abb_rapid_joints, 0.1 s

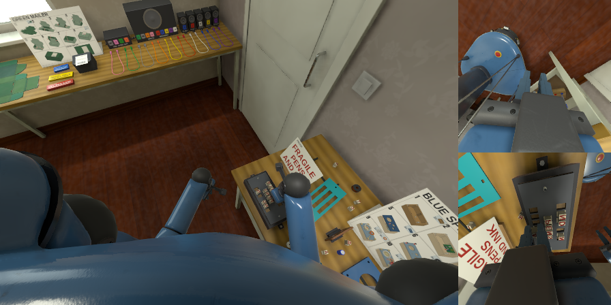R joints -16 -15 130 -3 -106 161, 353 -151 859, 16 -1 -99, -55 83 -10, 13. L joints -10 -11 98 0 -86 79, 356 167 698, 0 0 -100, 93 -36 0, 20. Torso joints 677. Base. Camera 97 12 1586, 50 9 -86, 17 -98 0
T_ROB_R: MoveAbsJ [-15.9,-15.0,129.7,-3.4,-105.8,160.8], vmax, fine, tool0;
T_ROB_R: g_MoveTo 13.2;
T_ROB_L: MoveAbsJ [-10.2,-11.4,97.9,-0.2,-86.2,79.4], vmax, fine, tool0;
T_ROB_L: g_MoveTo 20.2;
Set_torso [676.7];
Set_base [0.0,0.0,0.0];

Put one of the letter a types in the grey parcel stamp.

T_ROB_R: MoveAbsJ [-15.8,-15.4,128.7,-3.4,-104.4,160.8], vmax, fine, tool0;
T_ROB_R: g_MoveTo 11.2;
Set_base [0.0,-0.1,0.0];
